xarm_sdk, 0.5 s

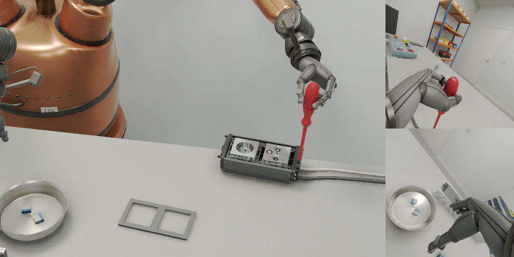R 595 113 143, 0 0 -100, 100 0 0, 81, tips 13 -10 103, 18 89 104, 3 90 105, -11 90 102. L 426 712 217, 91 -31 -29, -32 -95 0, 10, tips 17 -24 103, 14 -54 104, 6 -39 53, -9 -36 49. Camera 1452 640 987, -76 -12 -64, -16 99 0
right.set_servo_cartesian([595.0, 113.1, 142.5, 180.0, 0.0, 90.0])
right.set_gripper_position(850)
right.move_thumb(12.5, -10.3, 103.3)
right.move_index(17.8, 89.0, 104.3)
right.move_middle(3.3, 89.6, 105.3)
right.move_ring(-10.6, 89.9, 102.2)
left.set_servo_cartesian([425.9, 712.0, 217.2, 179.5, -73.2, -18.4])
left.set_gripper_position(102)
left.move_thumb(16.9, -24.4, 103.1)
left.move_index(14.4, -54.2, 104.4)
left.move_middle(5.7, -39.0, 53.1)
left.move_ring(-8.8, -35.5, 48.6)

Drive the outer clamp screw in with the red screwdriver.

right.set_servo_cartesian([595.2, 113.0, 142.2, 180.0, 0.0, 90.0])
left.set_servo_cartesian([427.7, 711.2, 224.3, 178.9, -73.4, 20.2])
left.set_gripper_position(158)
left.move_thumb(13.6, -19.8, 104.0)
left.move_index(12.6, -58.1, 105.2)
left.move_middle(5.6, -36.6, 61.6)
left.move_ring(-8.8, -34.2, 54.5)
